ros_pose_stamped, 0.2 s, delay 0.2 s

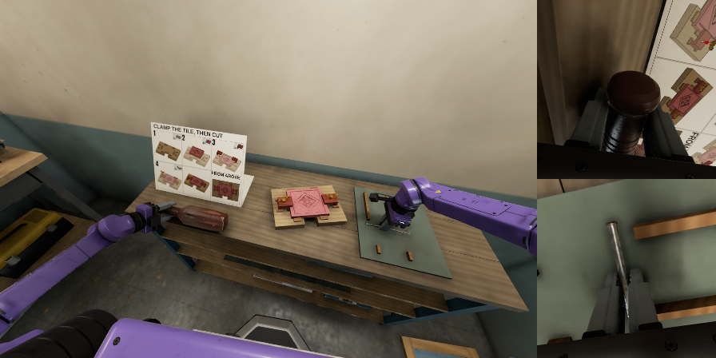R 525 -380 22, 0 0 -100, 99 -11 0, 11. L 473 456 36, 78 -29 -55, 56 -7 83, 38. Base. Camera 129 11 649, 67 10 -73, 14 -99 0
right_pose: {position: {x: 0.5253, y: -0.3801, z: 0.0218}, orientation: {x: 0.746, y: 0.666, z: 0.000, w: 0.000}}
right_gripper: {position: 0.0112}
left_pose: {position: {x: 0.4734, y: 0.4555, z: 0.0361}, orientation: {x: 0.690, y: 0.548, z: 0.244, w: 0.406}}
left_gripper: {position: 0.0376}
base: {forward: 0.0000, left: 0.0000, turn_left: 0.000}

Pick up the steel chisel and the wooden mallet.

right_pose: {position: {x: 0.5252, y: -0.3801, z: 0.0218}, orientation: {x: 0.746, y: 0.666, z: -0.001, w: 0.001}}
left_pose: {position: {x: 0.4633, y: 0.4557, z: 0.0429}, orientation: {x: 0.630, y: 0.476, z: 0.344, w: 0.508}}
left_gripper: {position: 0.0000}
